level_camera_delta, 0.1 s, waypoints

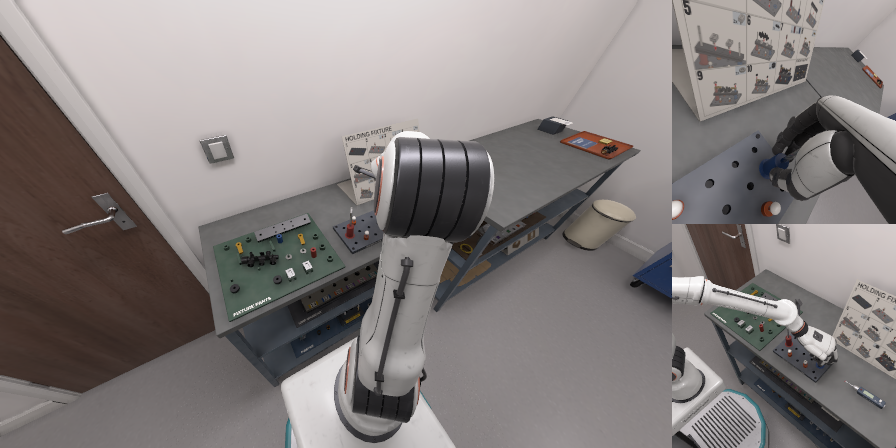R 210 586 675, -1 100 -1, 61 1 79, 19, tips 20 46 177, 34 86 177, 8 86 178, -14 61 79, -31 60 72. Base. Head -28 45. Camera 658, 0 70 71, 100 0 0

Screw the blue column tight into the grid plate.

R499500501499517499486t504515496i499495499m500494498r500500500l501500500 B500500501 E500500
